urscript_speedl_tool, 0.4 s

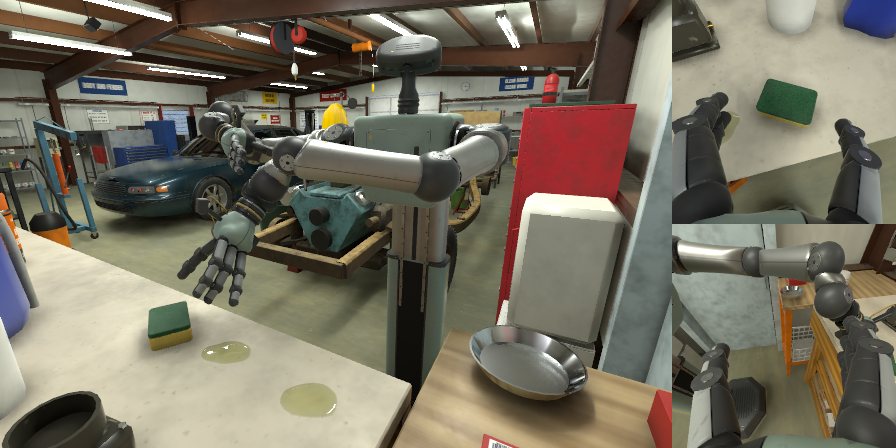R -182 83 845, 72 35 -60, -63 -4 -78, 126, tips 0 -75 145, 23 74 147, 0 74 147, -23 74 147. L -260 273 552, -53 68 -50, -66 5 75, 123, tips 0 71 145, 23 -70 147, 0 -70 147, -23 -102 129. Camera 355, -1 29 96, 100 2 0

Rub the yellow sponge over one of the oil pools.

speedl(in_tool([-0.001, 0.001, -0.001, 0.00, 0.00, 0.00]), a=5) # right
rq_move(0) # right
set_thumb([0.000, 0.000, 0.000]) # right
set_index([0.000, 0.000, 0.000]) # right
set_middle([0.000, 0.000, 0.000]) # right
set_ring([0.000, 0.000, 0.000]) # right
speedl(in_tool([0.008, 0.013, 0.118, 0.02, 0.00, -0.02]), a=5) # left
rq_move(19) # left
set_thumb([0.000, 0.001, -0.002]) # left
set_index([0.000, 0.001, -0.002]) # left
set_middle([0.000, 0.001, -0.002]) # left
set_ring([0.000, -0.002, -0.005]) # left
